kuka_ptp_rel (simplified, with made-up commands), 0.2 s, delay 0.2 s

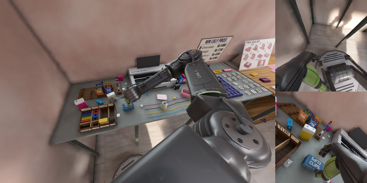R joints 92 46 -119 123 36 -73 109, 445 -192 885, 0 1 -100, 96 -26 0, 48, tips 15 15 124, 24 78 125, 6 79 126, -10 41 66, -21 39 60. L joints -44 12 5 107 42 -55 7, 109 187 631, -40 -54 -74, -85 -8 52, 96, tips 15 12 123, 21 -106 124, 4 -106 125, -13 -107 122, -28 -104 102. Torso joints 450. Base. Head -33 48. Camera 87 -43 1418, 57 -36 -74, -54 -84 0

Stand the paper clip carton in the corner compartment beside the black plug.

R: PTP_REL {A1 0.69, A2 -0.63, A3 -1.75, A4 -0.49, A5 -0.38, A6 1.00, A7 1.12}
R: GRIP(45.1)
R: SET_thumb({thumb_x -0.1, thumb_y 2.5, thumb_z 0.0})
R: SET_index({index_x 0.0, index_y -1.6, index_z 0.0})
R: SET_middle({middle_x 0.0, middle_y -2.1, middle_z -0.5})
L: PTP_REL {A1 -0.03, A2 0.00, A3 0.02, A4 0.09, A5 -0.02, A6 -0.05, A7 0.04}
